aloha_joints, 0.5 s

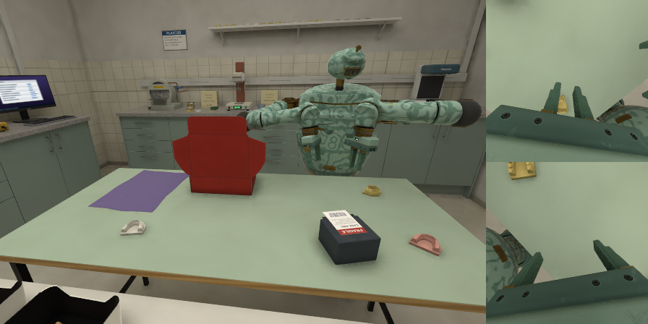R joints 95 32 -78 130 120 -107 52, 373 -55 122, 4 21 -98, 98 -20 0, 98. L joints 111 35 -91 119 128 -103 72, 434 101 146, 6 -7 -100, -70 -72 1, 24. Torso joints 247. Base. Camera 1371 46 487, -86 -38 -35, -40 92 -2
[1.938, 0.618, -1.590, 2.080, 2.233, -1.805, 1.254, 0.22, 1.651, 0.565, -1.367, 2.271, 2.102, -1.863, 0.913, 0.89, 0.247, 0.000, 0.000, 0.000]

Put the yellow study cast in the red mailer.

[2.011, 0.917, -1.659, 2.111, 2.357, -1.909, 1.246, 0.22, 1.655, 0.161, -1.458, 2.079, 1.934, -1.803, 1.188, 0.89, 0.248, 0.000, 0.000, 0.000]
